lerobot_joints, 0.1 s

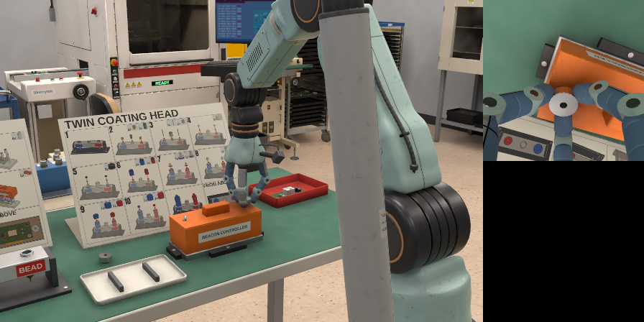R joints 18 16 103 4 51 -85, 434 -141 952, 0 0 -100, 42 91 0, 20, tips 0 -19 146, 16 9 146, -15 8 145. Torso joints 227. Base. Camera -362 715 1394, 66 -70 -29, -73 -69 0
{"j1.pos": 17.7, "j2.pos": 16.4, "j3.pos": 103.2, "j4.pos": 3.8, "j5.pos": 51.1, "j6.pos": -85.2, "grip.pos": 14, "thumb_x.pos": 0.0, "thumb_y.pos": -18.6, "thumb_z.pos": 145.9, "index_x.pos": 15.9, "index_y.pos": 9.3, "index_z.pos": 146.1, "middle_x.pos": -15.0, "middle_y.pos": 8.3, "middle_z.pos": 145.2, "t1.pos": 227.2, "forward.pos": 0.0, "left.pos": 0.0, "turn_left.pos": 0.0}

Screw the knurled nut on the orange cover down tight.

{"j1.pos": 17.6, "j2.pos": 16.2, "j3.pos": 103.3, "j4.pos": 3.8, "j5.pos": 51.2, "j6.pos": -55.4, "grip.pos": 4, "thumb_x.pos": 0.0, "thumb_y.pos": -8.3, "thumb_z.pos": 141.1, "index_x.pos": 1.5, "index_y.pos": 1.3, "index_z.pos": 138.2, "middle_x.pos": -2.6, "middle_y.pos": 1.4, "middle_z.pos": 138.8, "t1.pos": 227.3, "forward.pos": -0.1, "left.pos": 0.2, "turn_left.pos": 0.0}
